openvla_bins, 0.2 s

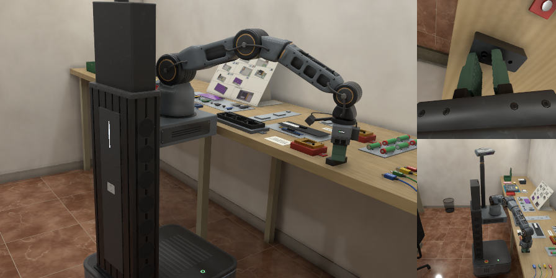R 395 50 1232, -5 96 29, 36 -26 90, 17. Base. Camera 422, 4 -96 -29

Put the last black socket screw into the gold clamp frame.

128 128 128 128 128 128 0 128 128 128
